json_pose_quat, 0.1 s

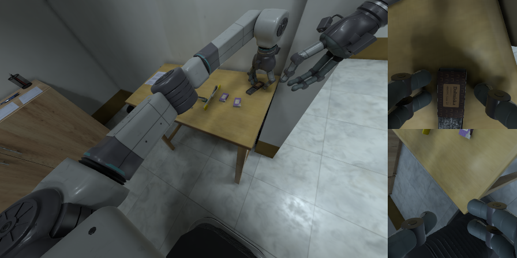R 669 31 182, -37 54 -76, 48 -59 -65, 30, tips 0 -24 146, 12 23 147, -12 23 147. L 848 137 18, 9 1 -100, -42 -91 -4, 42, tips 0 31 145, 12 -29 147, -12 -29 147. Camera 294 49 452, 39 46 -80, 50 -83 -23
{"right": {"position": [0.669, 0.031, 0.182], "rotation": [0.337, -0.886, -0.306, 0.091], "gripper": 0.030, "thumb": [0.000, -0.024, 0.146], "index": [0.012, 0.023, 0.147], "middle": [-0.012, 0.023, 0.147]}, "left": {"position": [0.848, 0.137, 0.018], "rotation": [0.014, -0.976, 0.214, -0.041], "gripper": 0.042, "thumb": [0.000, 0.031, 0.145], "index": [0.012, -0.029, 0.147], "middle": [-0.012, -0.029, 0.147]}}

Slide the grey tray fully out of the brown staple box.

{"right": {"position": [0.669, 0.030, 0.182]}, "left": {"position": [0.848, 0.136, 0.015], "rotation": [0.015, -0.976, 0.213, -0.041], "gripper": 0.049, "thumb": [0.000, 0.037, 0.146], "middle": [-0.012, -0.028, 0.147]}}
